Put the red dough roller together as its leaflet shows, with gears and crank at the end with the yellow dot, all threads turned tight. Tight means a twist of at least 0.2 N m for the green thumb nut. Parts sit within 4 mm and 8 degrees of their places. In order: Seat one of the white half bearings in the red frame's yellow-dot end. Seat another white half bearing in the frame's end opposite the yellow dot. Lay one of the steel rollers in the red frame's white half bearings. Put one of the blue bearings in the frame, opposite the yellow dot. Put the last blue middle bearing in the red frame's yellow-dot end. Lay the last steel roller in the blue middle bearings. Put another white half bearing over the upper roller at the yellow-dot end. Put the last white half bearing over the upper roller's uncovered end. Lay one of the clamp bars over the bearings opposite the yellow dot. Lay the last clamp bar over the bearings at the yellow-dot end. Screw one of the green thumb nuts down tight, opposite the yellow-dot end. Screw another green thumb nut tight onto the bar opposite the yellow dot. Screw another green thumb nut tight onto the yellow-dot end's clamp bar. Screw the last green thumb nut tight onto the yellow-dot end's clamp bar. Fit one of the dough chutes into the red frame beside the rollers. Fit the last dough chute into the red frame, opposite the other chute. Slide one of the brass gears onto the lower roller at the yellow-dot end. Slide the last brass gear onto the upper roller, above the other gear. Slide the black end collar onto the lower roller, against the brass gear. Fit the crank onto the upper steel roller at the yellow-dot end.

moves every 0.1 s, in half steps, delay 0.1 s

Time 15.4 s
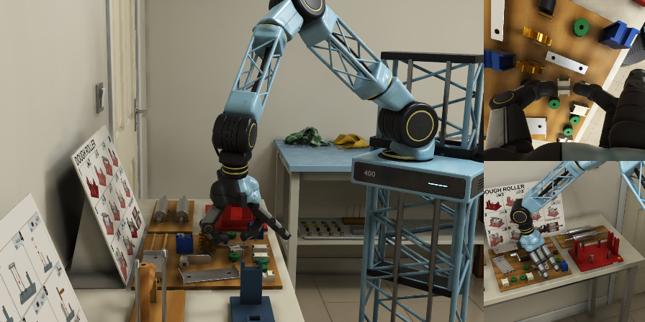C513 R496629601501598519594493533029t500473657i530618663m500525660r470622660e534489669

hold
hold
hold
R502500497499498502500r500503497
R505502493499494502500t500502500i500500499m500496499r500502498
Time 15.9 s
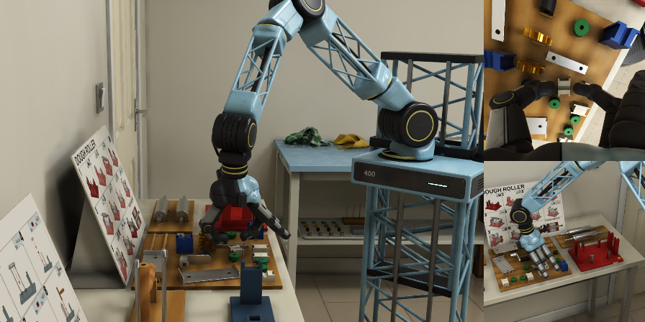C513 R495629601501598519594493533029t500473657i530623659m500525660r470622660e534489669

R505502493500494500500t500501501i500502498m500499500r500503497
R502502494500496500500t500501500i500502498m500497499r500503497
Rm500501500r500505496
Ri500505496
hold
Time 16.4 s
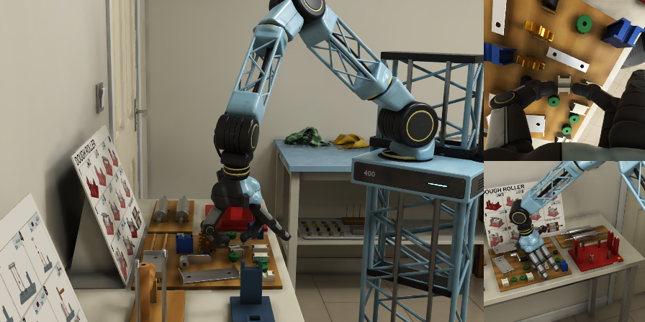C513 R496630600500598519593493536025t500474658i530621660m500523660r470621660e535489668

Ri500503497r500501499
hold
hold
R500508500500498500500
R501518498
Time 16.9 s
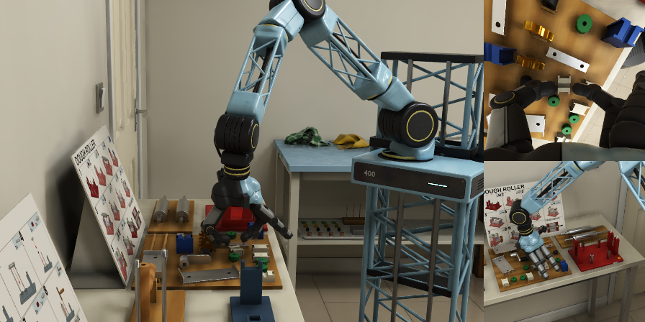C513 R496630600500598519593494536026t500474657i530625657m500524660r470625657e535489668

R501526498500498497500
R501528498
R500522500
R500514500
R500508500
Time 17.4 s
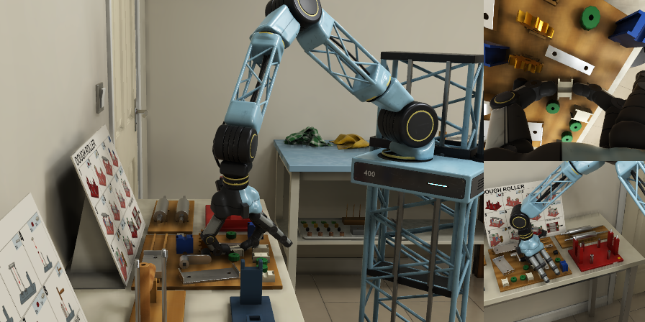C513 R496635600501598519592492537027t500474657i530625657m500524660r470625657e532492667

hold
Rt500503501m500497501
Rt500505501m500496501
hold
Rt500504500m500495500
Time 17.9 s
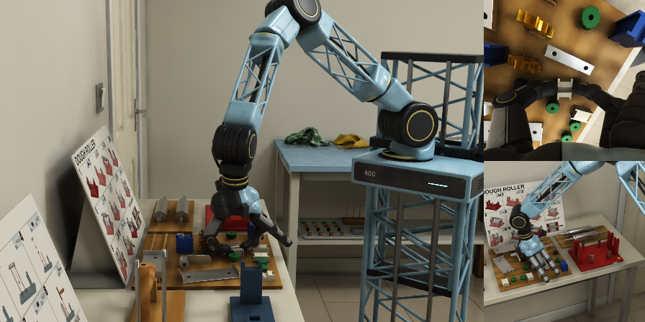C513 R496635600502598519592491537023t500477658i530625657m500523660r470625657e532493667

Rt500499499m500499499
Rt500501498i500497502m500494497r500497503
Rt500503497i500493506m500490496r500493506
Rt500506497i500493506m500488496r500493506
Ri500492506r500492506
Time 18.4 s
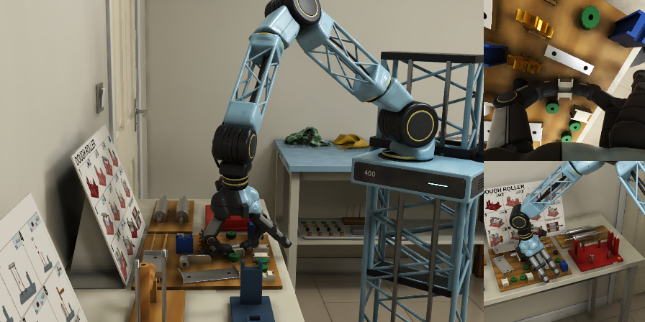C513 R496636600502598519592491537020t500478657i530620660m500522659r470621661e532493667

Ri500492506r500492506
Ri500492506r500492506
Rt500506497i500492505r500492505
Ri500492505r500492505
R500500500500500500500i500492505r500493504
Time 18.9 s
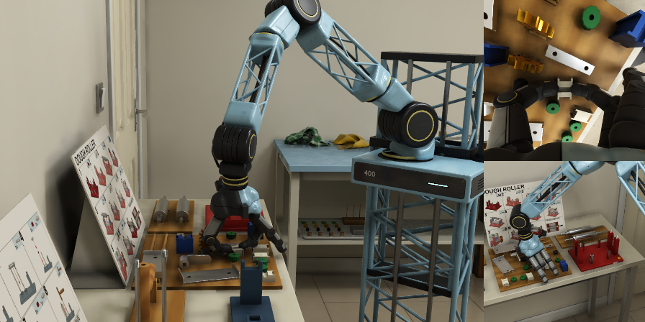C513 R496636600501598519592492537018t500479657i530608669m500520658r470608669e532493667

Ri500492505r500493504
hold
Ri500496502r500495502
Rt500504498i500499500m500494498r500498501
Rt500501500i500502499m500499500r500502499
Rt500499500m500501500r500504498
hold
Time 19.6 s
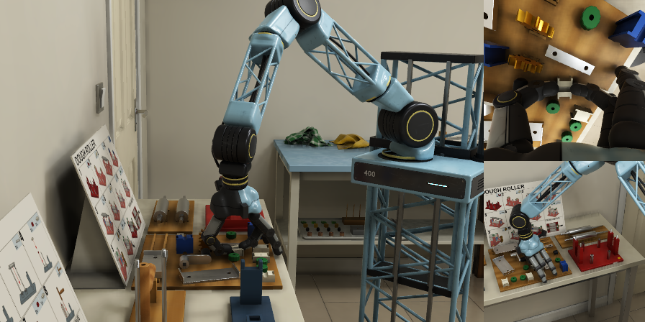C513 R496635600501598519592492538019t500478658i530600674m500521659r470601674e532493667

Rt500499500m500501500
Rt500498500m500501500
Rm500501500
Rt500498500m500501500
R500498500m500501500
R500488500500500503500
R502478501t500499500i500506497r500505497
